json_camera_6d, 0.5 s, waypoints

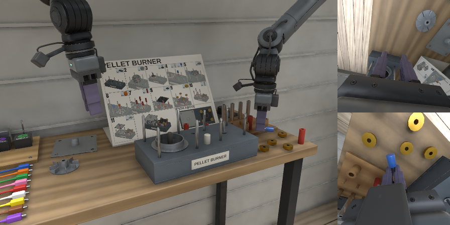R 311 49 883, 1 95 31, -36 29 -89, 9. L -182 -13 626, 12 93 35, -49 -25 83, 32. Base. Camera 373, -3 -95 -31
{"right": {"position": [0.311, 0.049, 0.883], "rotation": [0.932, 0.103, -0.348, -0.363, 0.288, -0.886], "gripper": 0.009}, "left": {"position": [-0.182, -0.013, 0.626], "rotation": [-0.861, 0.272, -0.430, -0.494, -0.247, 0.834], "gripper": 0.032}, "base": [0.000, 0.000, 0.000]}

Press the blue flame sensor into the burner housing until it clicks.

{"right": {"position": [0.241, -0.032, 0.820], "rotation": [0.508, 0.277, -0.816, -0.842, -0.040, -0.538], "gripper": 0.000}, "left": {"position": [-0.061, -0.058, 0.662], "rotation": [-0.769, 0.604, -0.211, -0.433, -0.248, 0.867], "gripper": 0.032}, "base": [0.000, 0.000, 0.000]}
